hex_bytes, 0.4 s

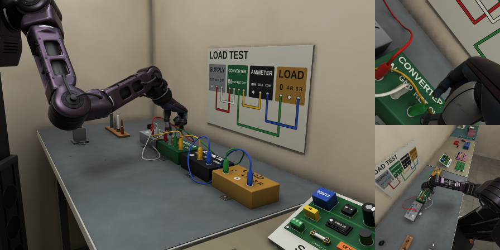R -39 238 998, 4 100 -5, 79 0 62, 14, tips 13 21 105, 13 58 105, 6 36 62, -8 34 55, -18 32 50. Base. Camera 337, 0 21 98, 100 0 0

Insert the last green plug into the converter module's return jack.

80D67B4E2800828803D53800800800800800800800800800800800800800800800800800800
